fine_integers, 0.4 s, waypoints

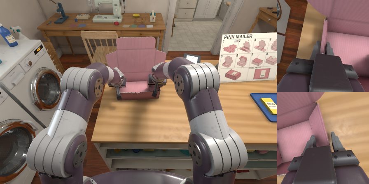R 614 -104 912, 50 -3 -86, -5 -100 0, 54. L 628 126 893, 57 10 -82, 3 -100 -9, 21. Base. Head 0 47. Camera 22 0 1484, 68 0 -73, 0 -100 0
61361,-10388,91181,30176,-673,8148,5390,62774,12610,89258,-29061,-91,-9044,2127,0,0,0,-5,8208

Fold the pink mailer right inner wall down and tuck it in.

61361,-11188,89781,30186,-666,8162,3429,62925,12607,89035,-28974,3,-9109,2078,5,57,-2,6,8207
